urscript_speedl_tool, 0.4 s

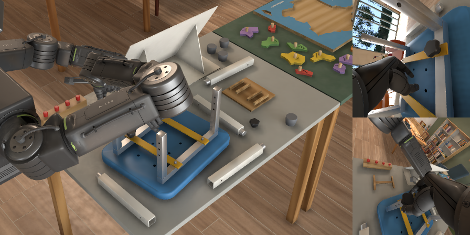R -204 932 1142, -1 100 0, 7 0 100, 20, tips 12 14 104, 12 55 105, 6 38 53, -9 35 47, -18 35 43. L -55 1121 1232, 42 91 5, -13 0 99, 10, tips 12 -23 104, 13 -55 105, 5 -36 63, -8 -34 56, -18 -33 50. Base. Camera 1203, 1 66 75, 100 -1 0

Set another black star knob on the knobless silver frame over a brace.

speedl(in_tool([-0.228, 0.066, 0.001, 0.01, 0.00, 0.14]), a=5) # right
rq_move(242) # right
set_thumb([0.000, 0.000, 0.000]) # right
set_index([0.000, 0.000, 0.000]) # right
set_middle([0.000, 0.000, 0.000]) # right
set_ring([0.000, 0.000, 0.000]) # right
set_little([0.000, 0.000, 0.000]) # right
speedl(in_tool([0.000, 0.000, 0.000, 0.00, 0.00, 0.00]), a=5) # left
rq_move(221) # left
set_thumb([0.000, 0.000, 0.000]) # left
set_index([0.000, 0.000, 0.000]) # left
set_middle([0.000, 0.000, 0.000]) # left
set_ring([0.000, 0.000, 0.000]) # left
set_little([0.000, 0.000, 0.000]) # left
set_base([0.000, 0.000, 0.000])
